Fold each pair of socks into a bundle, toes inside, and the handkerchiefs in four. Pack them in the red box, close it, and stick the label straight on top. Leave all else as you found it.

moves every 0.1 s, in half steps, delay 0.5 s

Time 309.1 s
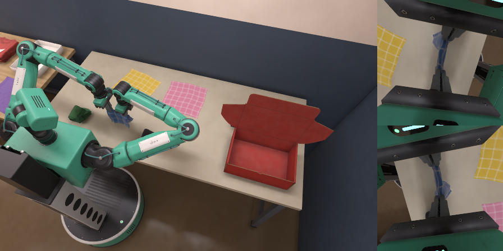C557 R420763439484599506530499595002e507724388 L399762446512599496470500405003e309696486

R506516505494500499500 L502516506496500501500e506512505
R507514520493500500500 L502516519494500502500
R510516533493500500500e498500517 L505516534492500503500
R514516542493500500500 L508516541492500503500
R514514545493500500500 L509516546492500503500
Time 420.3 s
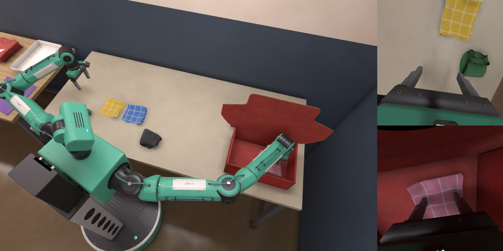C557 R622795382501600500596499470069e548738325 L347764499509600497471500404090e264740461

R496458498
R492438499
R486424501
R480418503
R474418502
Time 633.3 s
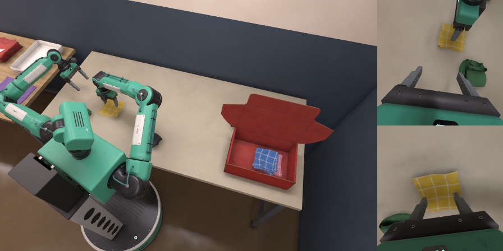C557 R387789478500600500595500470068e460711424 L344767500548587485471500404090e255748447

R500514497
hold
hold
hold
R500514497498500501496
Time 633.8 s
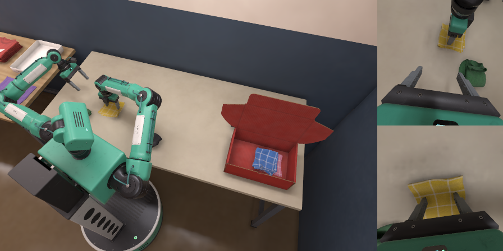C557 R387796479500600500595500470068e459715426 L344767500548587485471500404090e255748447

R503514498
R505514496500500500493
R506514495
R508514494500500500494
R510514493
R510514493497498500495
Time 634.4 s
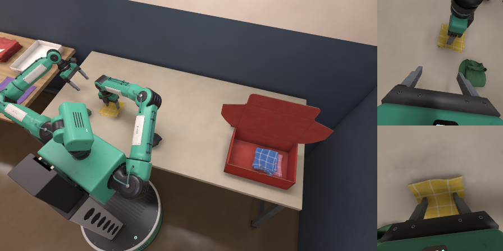C557 R387796479500600500595500470065e459715426 L344767500548587485471500404090e255748447

R510514493
R508514494500500500494
R511514494
R511514494499500498494
R511514494
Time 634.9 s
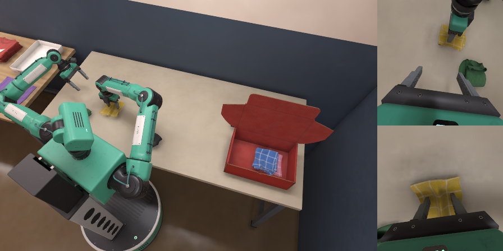C557 R389796479500600501595500470048e460715426 L344767500548587485471500404090e255748447

R510516493497500500494
R510516493
R510516493499500498494
R511516494
R511516494499500498494
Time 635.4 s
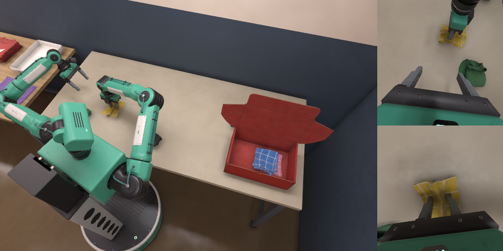C557 R390796478500600501595500470036e462714425 L344767500548587485471500404090e255748447

R512516493
R512516493499500498494
R512516493
R510516493499500498494
R510516493
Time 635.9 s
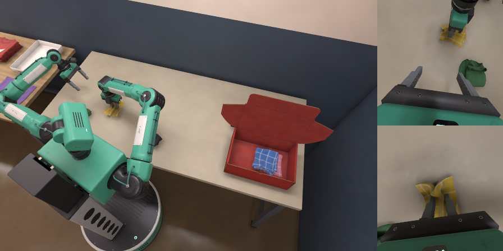C557 R392796478500600501595500470020e464714425 L344767500548587485471500404090e255748447

R511516494499500498495
R512516493499500498495
R510516493
R508516494
hold
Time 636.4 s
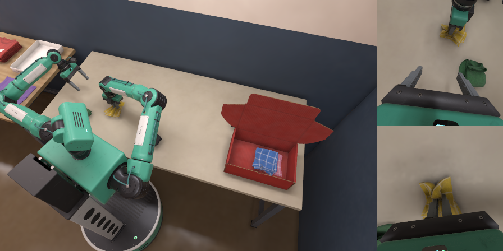C557 R393796477499600501595501470009e466714424 L344767500548587485471500404090e255748447

R506516495498500497490
hold
hold
hold
R506508495e496500501
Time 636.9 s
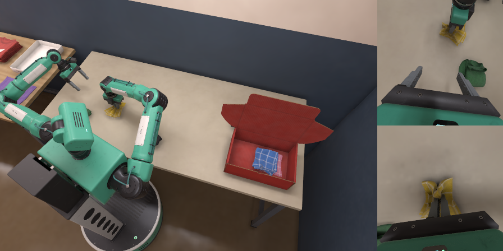C557 R395796477499600501595501470004e467714424 L344767500548587485471500404090e255748447

R506500495e497498500
R504492495e497496500
R502486496500500500500e497496500
R500480497e499494498
R500478497e499494498
R500478497e500494497
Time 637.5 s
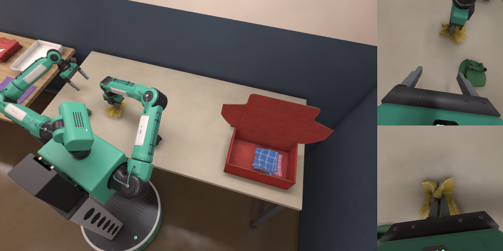C557 R395796477500600500595500470004e467713424 L344767500548587485471500404090e255748447

R500480497e496494498
R500480497
R500480497
R500480497
R500480497
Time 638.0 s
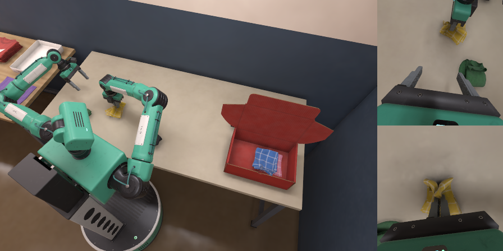C557 R395792477500600500595500470004e467711423 L344767500548587485471500404090e255748447

hold
R500496497
hold
hold
R500498497
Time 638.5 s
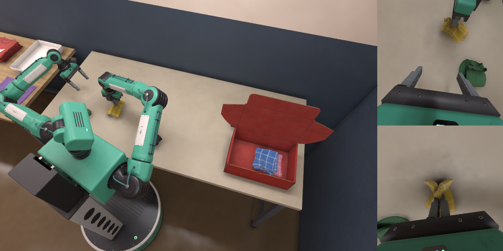C557 R395787477500600500595500470004e467709422 L344767500548587485471500404090e255748447

hold
R502498496
hold
hold
R502498499
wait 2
R507476492
R512452486
R520444483e517470482
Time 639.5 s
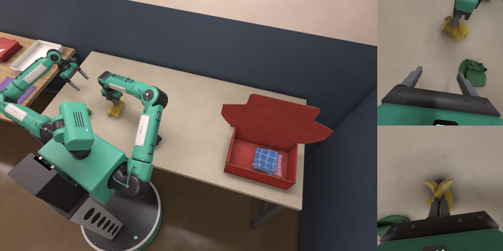C557 R395786476500600500595500470004e467708422 L344767500548587485471500404090e255748447

R527448480e523470480
R539452476e535472476
R552454469e546472471
R564456462e560474463
R576458458e568476457
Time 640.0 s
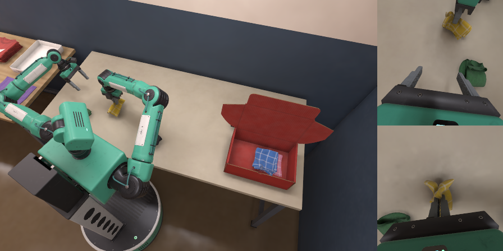C557 R397781476500600500595500470004e469706420 L344767500548587485471500404090e255748447

R584462455e572480453
R584466455e573484450
R582470456e567488450
R579476458e563492448
R579478458e562496446
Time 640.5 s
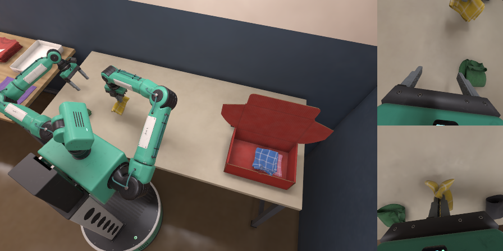C557 R408769469500600500595500470004e481697412 L344767500548587485471500404090e255748447

R582480459e562498443
R583480458e560502440
R583482458e556504438
R582484459e553506438
R582484459e552510436
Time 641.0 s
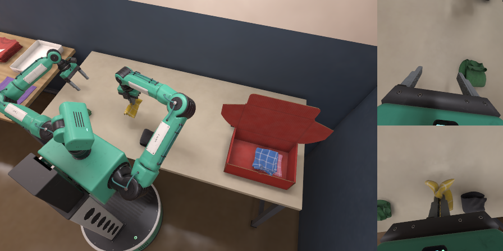C557 R430761457500600500595500470004e501692397 L344767500548587485471500404090e255748447

R582486459e549512436
R582486459e546514435
R580486460e542516436
R578488461e538518437
R575490464e533518438
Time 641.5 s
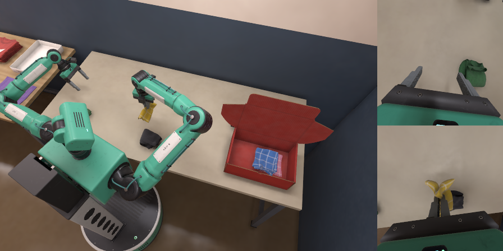C557 R452756447500600500595500470004e517692380 L344767500548587485471500404090e255748447

R574490462e530518440
R571490462e527520440
R571490462e524522442
R570492463e521522444
R569492466502498499500e518520447
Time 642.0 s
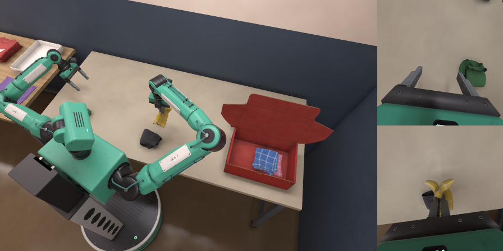C557 R474752436500600500595500470004e530697361 L344767500548587485471500404090e255748447

R569492466
R568492464
R568494464
R569496466
R569496466e508520457
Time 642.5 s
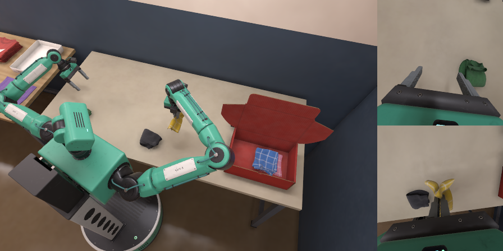C557 R494750426499600500595500470004e537702344 L344767500548587485471500404090e255748447

R570496467e504518459
R570496467e504520462
R572498466e505524464
R575498466e505522466
R575500466e502518469
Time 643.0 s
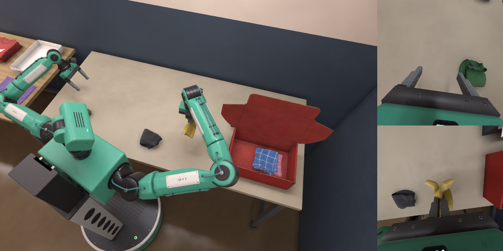C557 R512749417500600500596500471004e541709330 L344767500548587485471500404090e255748447

R578500467
R576498468
R574498469
R570498470
R567498470
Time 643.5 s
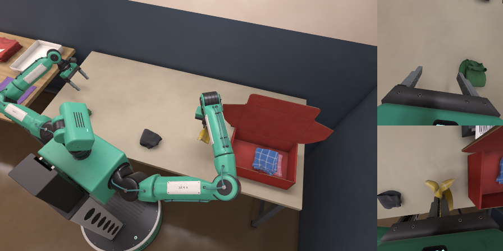C557 R532748409500600500596500471004e543715319 L344767500548587485471500404090e255748447

R564498472
R562500473e498502491
R561504474
R561508474
R559512476
